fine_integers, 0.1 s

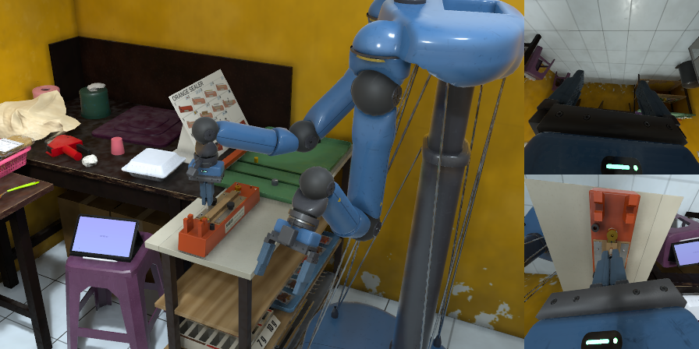R 533 150 134, 0 -1 -100, 100 8 0, 5. L 227 544 198, 23 52 -82, -91 41 0, 94. Base. Camera 35 1485 932, 22 -87 -45, -97 -25 2
53346,14994,13431,21214,23019,-84,545,22738,54364,19790,-14170,21828,4358,9400,0,0,0

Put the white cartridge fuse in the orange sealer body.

51349,17532,13337,21262,23054,-61,598,22744,54363,19788,-14166,21827,4356,9400,-1,-10,0
